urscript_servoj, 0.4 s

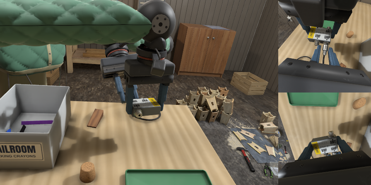R joints 95 24 -88 79 -89 94 81, 913 -43 108, 4 -2 -100, -45 -89 0, 75. L joints 78 30 -73 110 43 -77 -134, 848 -36 105, 70 -24 -67, -45 -88 -14, 25. Torso joints 521. Camera 1194 -400 372, -58 68 -44, 72 69 10
servoj([1.6642, 0.4137, -1.5350, 1.3717, -1.5527, 1.6476, 1.4223]) # right
rq_move(82) # right
servoj([1.3575, 0.5192, -1.2704, 1.9122, 0.7474, -1.3505, -2.3307]) # left
rq_move(197) # left
set_torso([0.521])

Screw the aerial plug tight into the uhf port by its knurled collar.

servoj([1.6641, 0.4134, -1.5344, 1.3710, -1.5511, 1.6488, 1.4216]) # right
rq_move(111) # right
servoj([1.0750, 0.5807, -0.9554, 1.8508, 1.2159, -0.8860, -2.1736]) # left
